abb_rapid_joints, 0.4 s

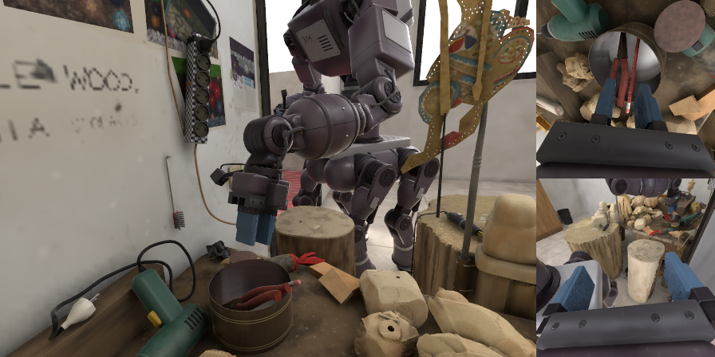R joints -11 34 -15 132 -72 51 -108, 298 -114 275, 16 99 -7, 98 -15 10, 94. L joints 48 36 17 63 19 -67 101, 735 564 124, 30 21 -93, -86 -36 -36, 28. Torso joints 91. Camera 868 974 342, -36 -89 -26, -92 39 -6
T_ROB_R: MoveAbsJ [-10.9,33.6,-15.4,131.9,-72.4,50.9,-107.9], vmax, fine, tool0;
T_ROB_R: g_MoveTo 94.0;
T_ROB_L: MoveAbsJ [48.5,36.1,16.5,63.5,18.8,-67.3,101.1], vmax, fine, tool0;
T_ROB_L: g_MoveTo 27.7;
Set_torso [90.8];

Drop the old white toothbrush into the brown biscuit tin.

T_ROB_L: MoveAbsJ [48.8,34.5,24.1,68.5,32.6,-73.2,99.0], vmax, fine, tool0;
